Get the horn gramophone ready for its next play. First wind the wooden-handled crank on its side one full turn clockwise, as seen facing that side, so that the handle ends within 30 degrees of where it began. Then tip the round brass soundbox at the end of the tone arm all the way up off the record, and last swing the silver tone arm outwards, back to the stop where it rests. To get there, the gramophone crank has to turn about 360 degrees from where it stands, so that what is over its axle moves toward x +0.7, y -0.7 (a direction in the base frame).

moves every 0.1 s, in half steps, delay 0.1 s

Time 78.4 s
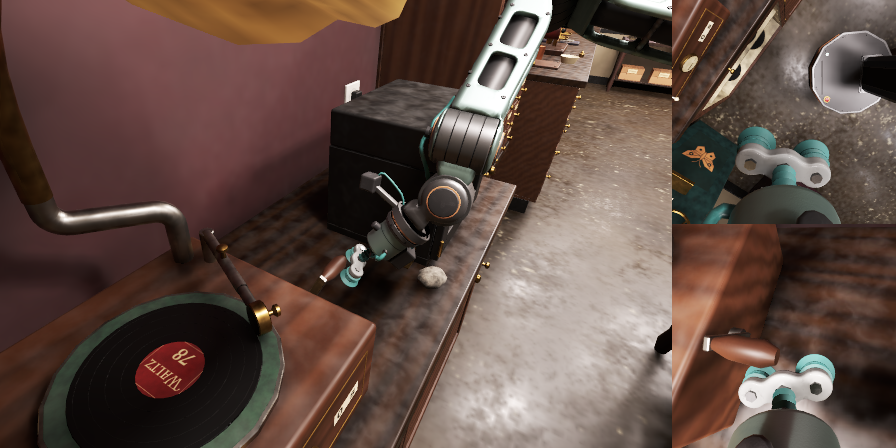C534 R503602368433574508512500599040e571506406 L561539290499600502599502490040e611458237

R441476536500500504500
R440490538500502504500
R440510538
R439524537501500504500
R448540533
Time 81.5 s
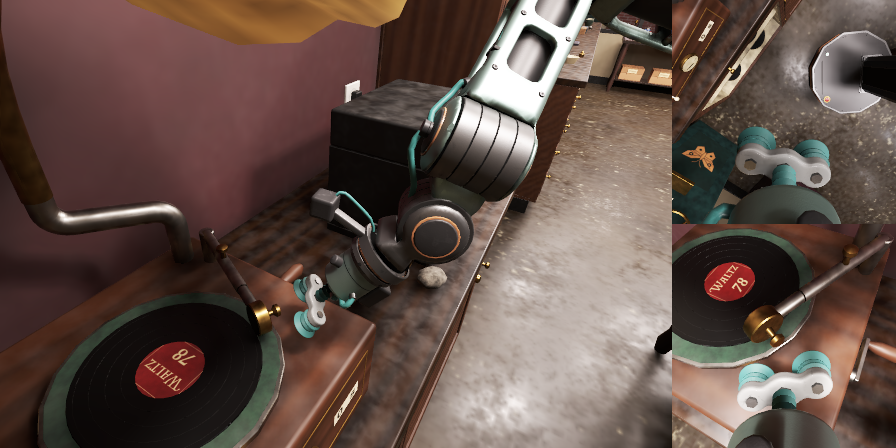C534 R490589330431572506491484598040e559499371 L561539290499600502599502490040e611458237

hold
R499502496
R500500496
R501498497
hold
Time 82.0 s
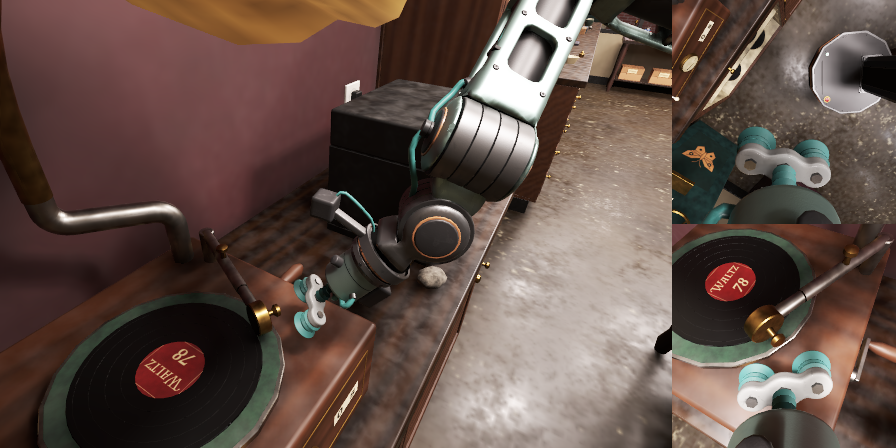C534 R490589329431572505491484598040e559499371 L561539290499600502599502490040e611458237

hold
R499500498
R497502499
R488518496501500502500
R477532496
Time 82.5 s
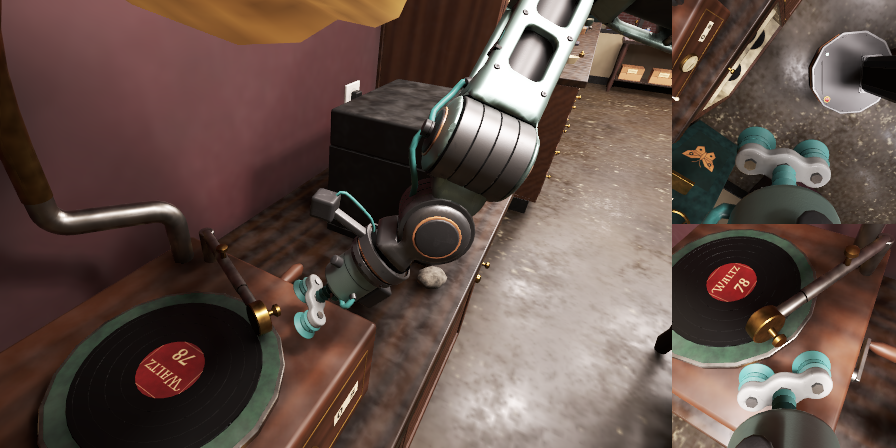C534 R489590329430572505491483598040e558500369 L561539290499600502599502490040e611458237

R474528504
R475516514
R483502517501500502500
R491490514
R497474508
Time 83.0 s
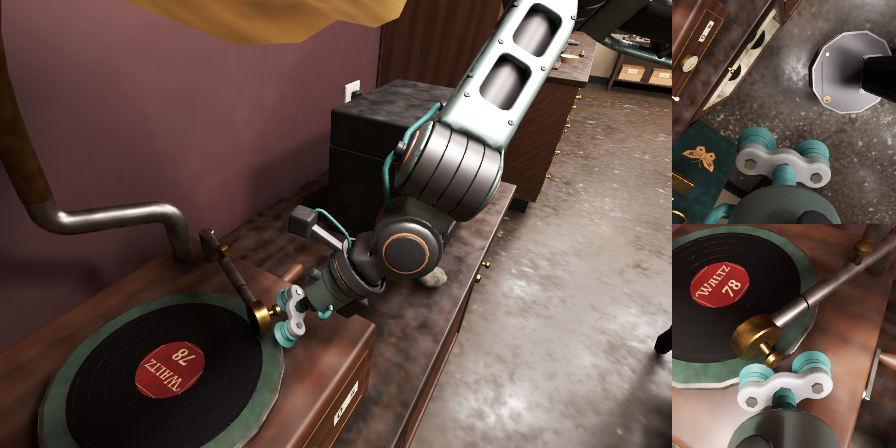C534 R483595331430571506491483598040e557504369 L561539290499600502599502489040e611458237

R498462505
R495458508
R491460514
R486464520
R484468525
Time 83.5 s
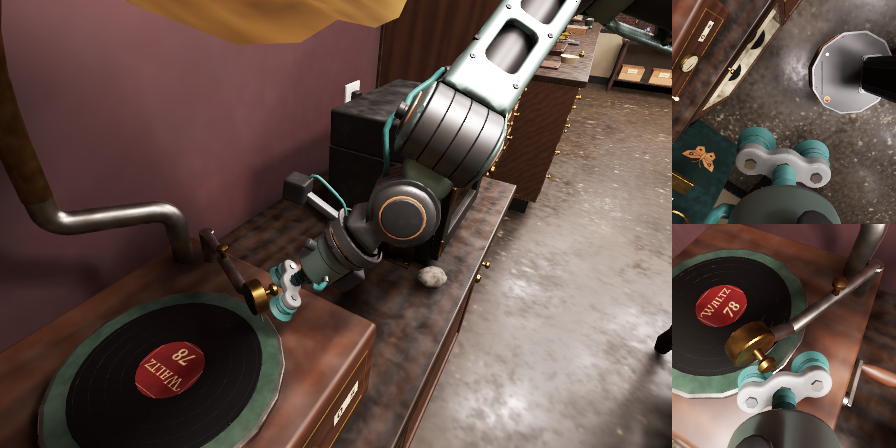C534 R481585334430571506491483598040e559498373 L561539290499600502599502490040e611458237

R481474529
R479482530499500503500
R481488529
R484492525
R488496520
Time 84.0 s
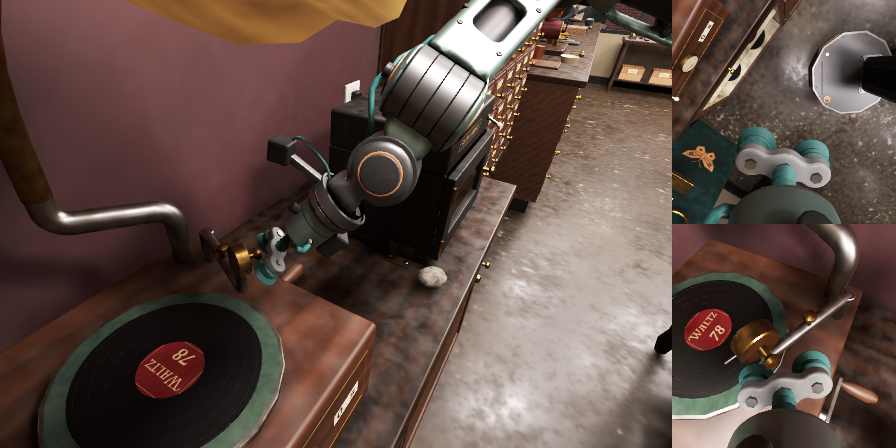C534 R476579342429570506491483598040e561497378 L561539290499600502599502490040e611458237

R491500516
R495500508
hold
R500500500
hold
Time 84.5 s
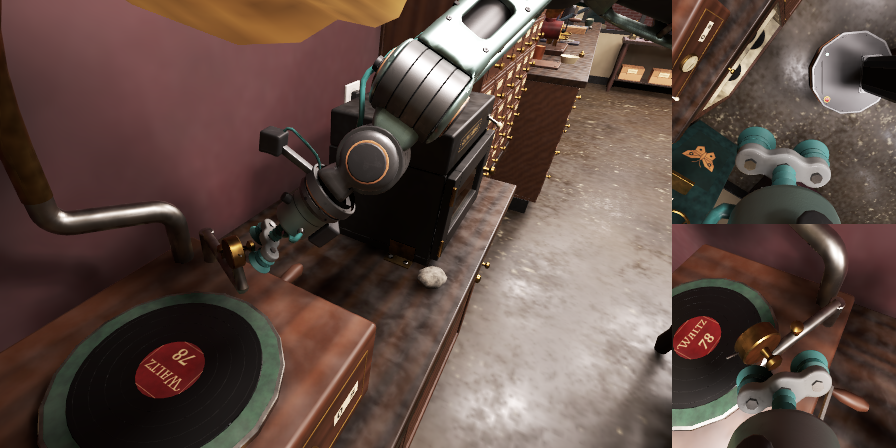C534 R474579345429570506491483598040e561497379 L561539290499600502599502490040e611458237

hold
hold
hold
R501498502
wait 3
R525516475499502498500
R544532448497504499500
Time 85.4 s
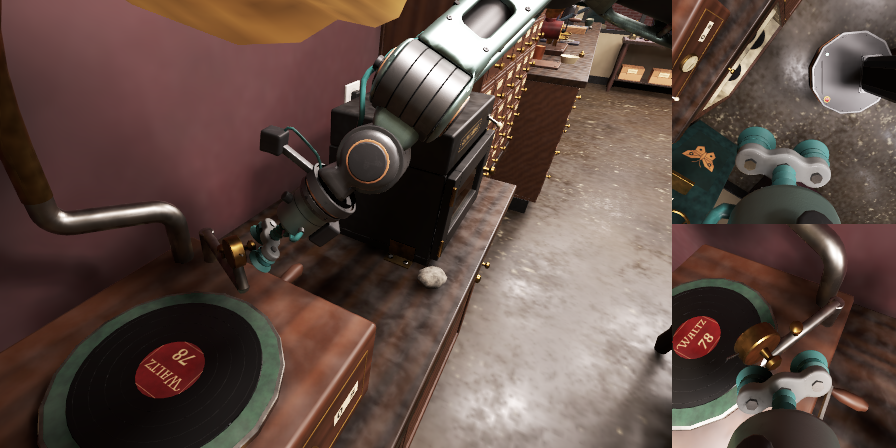C534 R476580343429570506492483598040e561497378 L561539290499600502599502489040e611458237

R525538426496506500500
R494538412496506501500
R461536416499504503500
R438530436499504503500
R428518470500502504500
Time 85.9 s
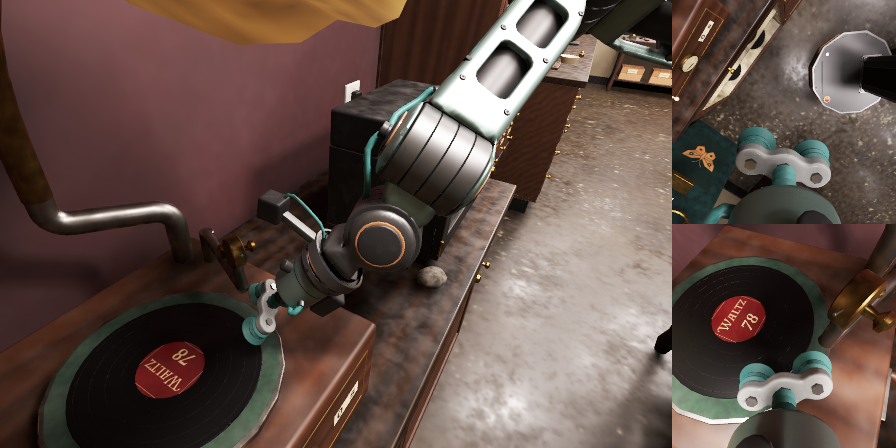C534 R472590323429570508497486599040e556508359 L561539290499600502599502490040e611458237

R430506502500500504500
R450500526
R478498537
R510498537
R536498531500500500500e505468541
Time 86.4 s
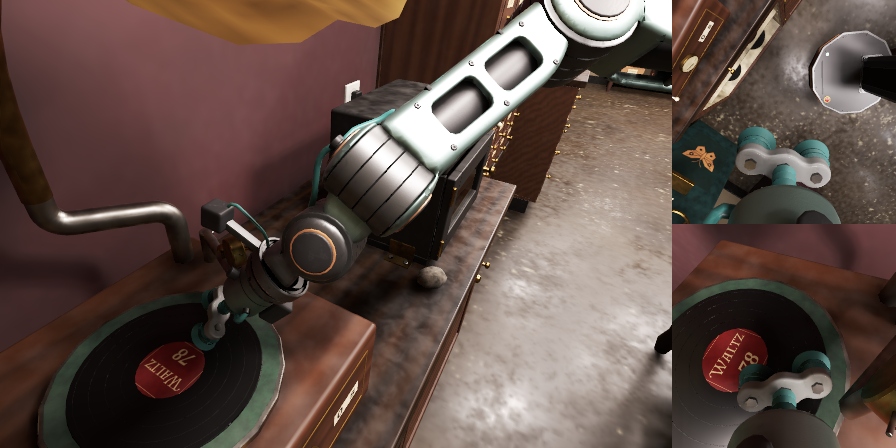C534 R463591328428569508497486599040e555513358 L561539290499600502599502489040e611458237

R545498527499500498500
R544498526
R539500528499500498500
R532500528
R525500527501500497500
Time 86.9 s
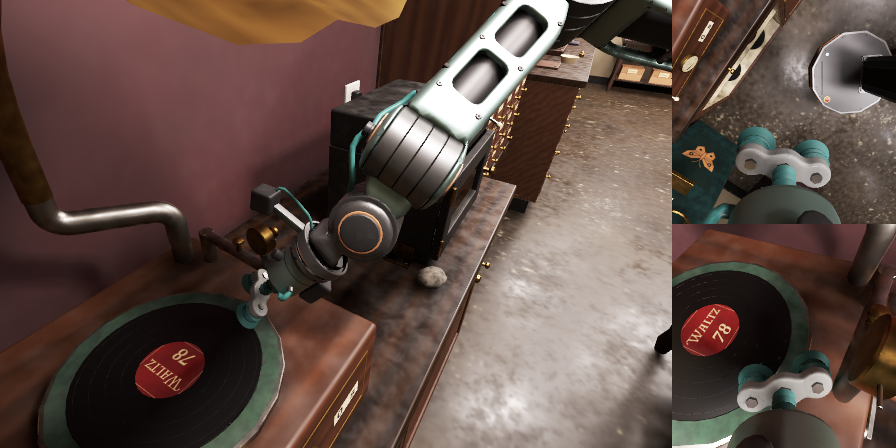C534 R474591335428569507497487599040e557505369 L561539290499600502599502490040e611459237

R519500521
hold
R502504506
hold
hold
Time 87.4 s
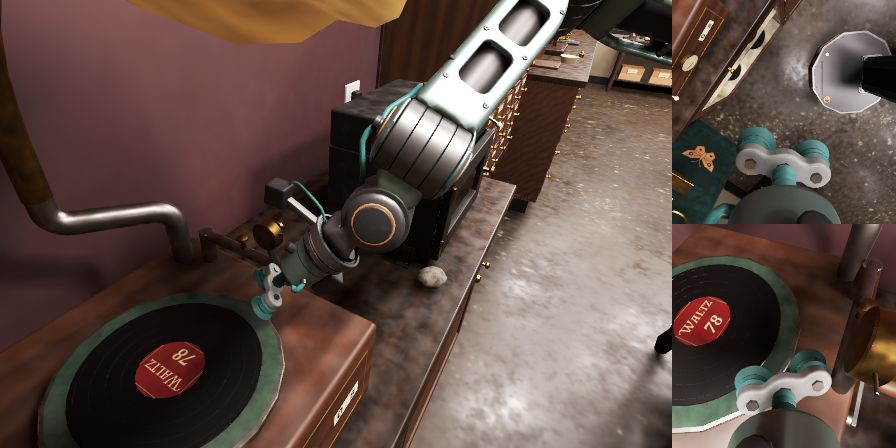C534 R476591337429570507496486599040e557504371 L561539290499600503599502490040e611459237

R501502508
R500502506
R503502503
R518496486
R540490470499498498500
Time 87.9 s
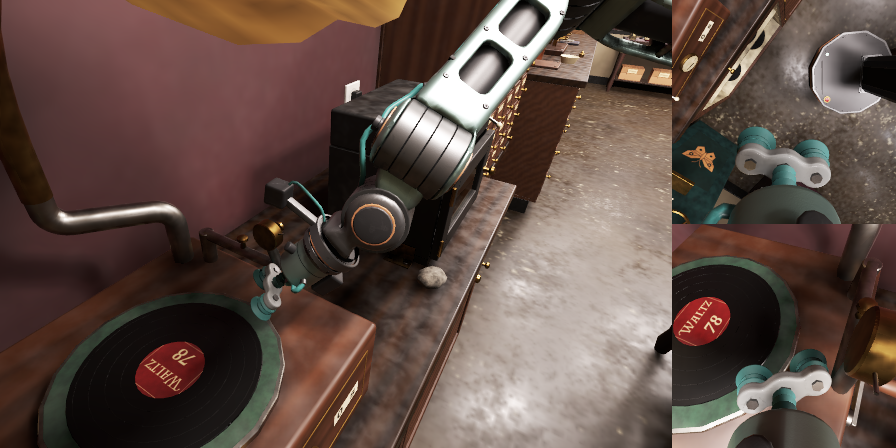C534 R477591336429570508497486599040e558504371 L561539290499600502599502489040e611459237

R560474472499492496500
R578462491500486496500
R588454515502482495500
R590450531502478495500
R587452547502474495500
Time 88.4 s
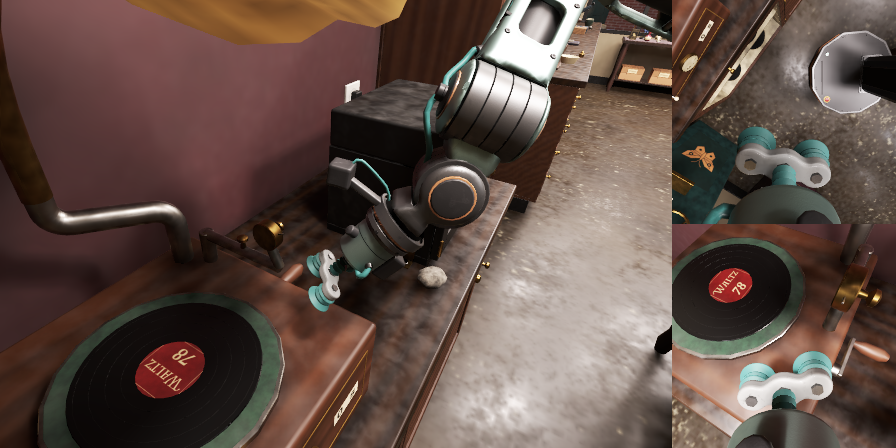C534 R498580336431572499483485597040e565491384 L561539290499600503599502490040e611459237

R584458555502474495500
R574466551503478497500
R558472539503482497500
R533484524
hold
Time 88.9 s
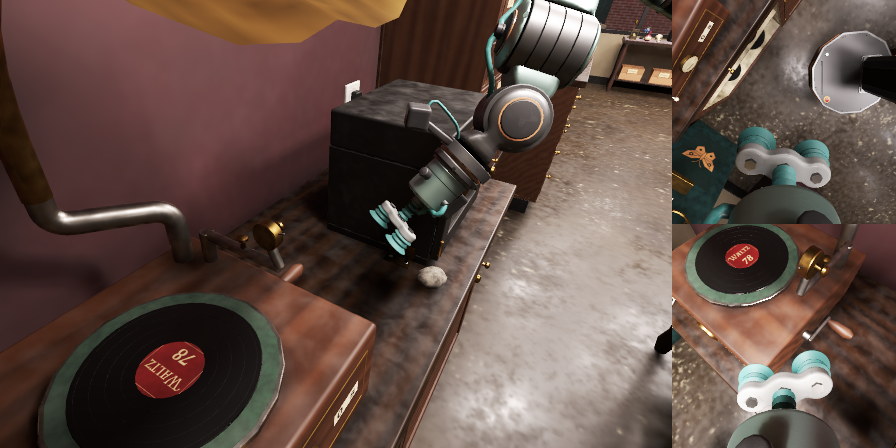C534 R516572347434574488465484592040e579486407 L562539290499600502599502490040e611459237

R500500500500500500500
hold
R500500500
hold
hold
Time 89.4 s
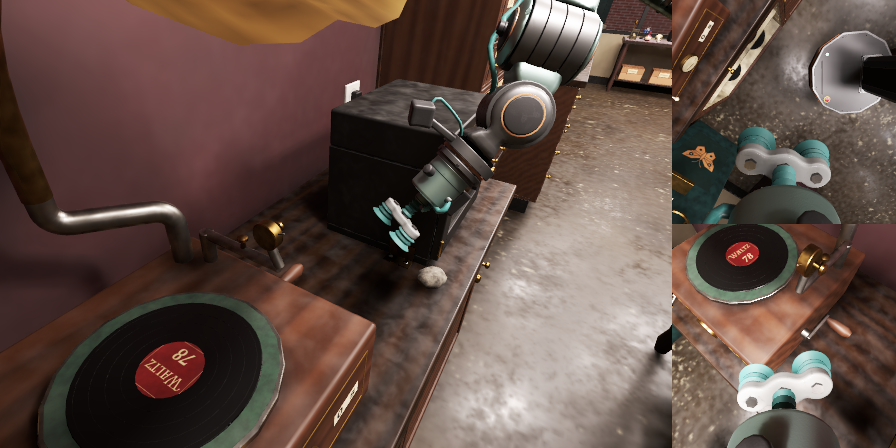C534 R516572348434574488465484592040e580486407 L561539290499600502599502489040e611459237

hold
hold
hold
hold
hold
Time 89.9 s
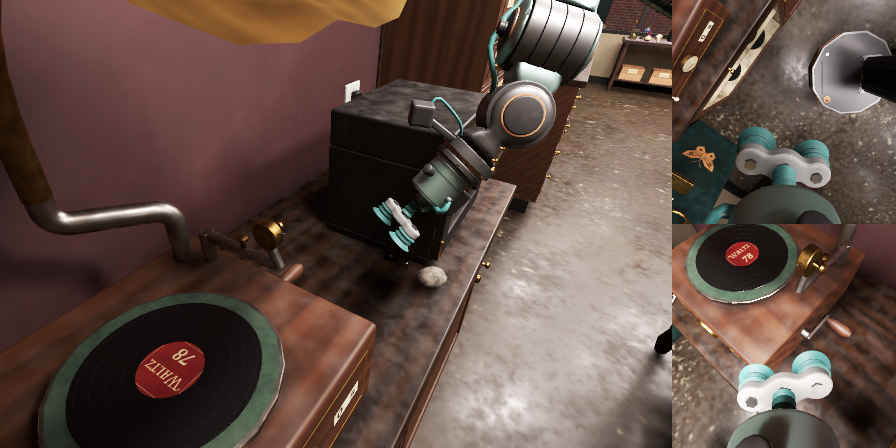C534 R516572348434574488465484592040e580486407 L561539290499600502599502489040e611459237

hold
hold
hold
hold
hold
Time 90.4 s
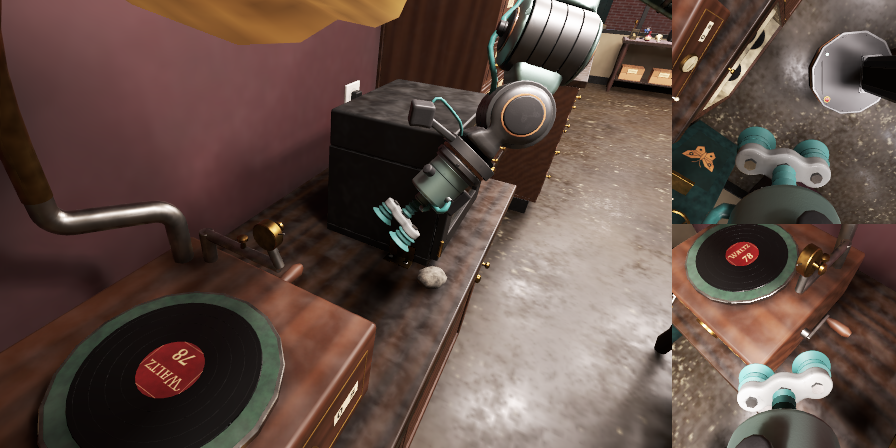C534 R516572347434574488465484592040e580486407 L561539290499600502599502489040e611459237

done
